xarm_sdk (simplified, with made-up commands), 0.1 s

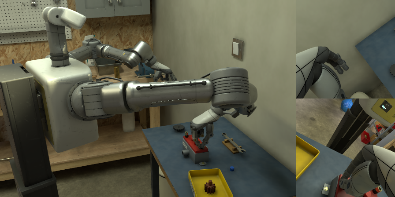R 478 -287 83, -1 -1 -100, -87 50 0, 0, tips 18 46 132, 19 56 133, 7 48 68, -12 47 60. L 600 124 185, 0 0 -100, -95 31 0, 69, tips 12 -8 134, 25 -93 136, 7 -93 135, -11 -43 71. Base. Camera -233 -1016 692, 50 78 -37, 83 -55 -4
right.set_servo_cartesian([477.9, -286.8, 83.1, -179.9, -0.8, -120.1])
right.set_gripper_position(0)
right.move_thumb(18.0, 46.3, 132.0)
right.move_index(18.5, 55.8, 133.0)
right.move_middle(7.4, 48.3, 67.6)
right.move_ring(-11.5, 46.9, 60.1)
left.set_servo_cartesian([600.1, 123.8, 184.6, -180.0, 0.2, -107.9])
left.set_gripper_position(562)
left.move_thumb(11.6, -8.3, 134.2)
left.move_index(25.4, -93.2, 135.6)
left.move_middle(6.9, -93.0, 135.5)
left.move_ring(-10.9, -43.5, 71.0)
base.move(0.0, 0.0, 0.0)

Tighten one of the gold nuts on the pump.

right.set_servo_cartesian([483.1, -280.4, 83.2, -180.0, -0.7, -118.4])
right.move_thumb(21.1, 73.9, 117.1)
right.move_index(24.2, 29.4, 117.2)
right.move_middle(7.3, 47.9, 68.0)
right.move_ring(-11.5, 46.4, 60.4)
left.set_servo_cartesian([603.2, 127.4, 181.9, -180.1, -0.1, -107.9])
left.set_gripper_position(564)
left.move_thumb(11.3, -8.5, 134.2)
left.move_index(25.4, -93.4, 135.6)
left.move_middle(6.8, -93.2, 135.5)
left.move_ring(-10.9, -43.3, 70.6)
base.move(-0.1, -0.1, -0.1)
